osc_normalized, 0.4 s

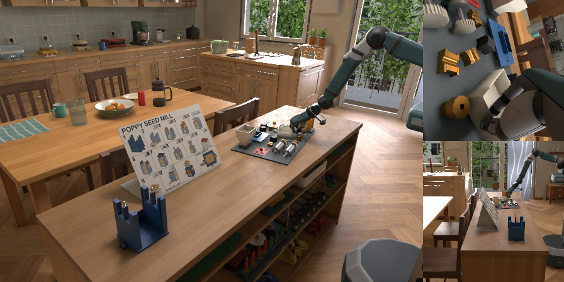R 649 178 842, 28 -27 -92, 71 70 0, 0, tips 16 40 124, 17 52 125, 6 44 69. Base. Camera -278 1460 1474, 73 -55 -42, -60 -80 1

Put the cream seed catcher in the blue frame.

[0.052, -0.046, -0.009, -0.325, -0.438, 0.391, 1.00, 0.000, 0.000, 0.000, 0.000, 0.000, 0.000, 0.000, 0.001, -0.023, 0.000, 0.000, 0.000]
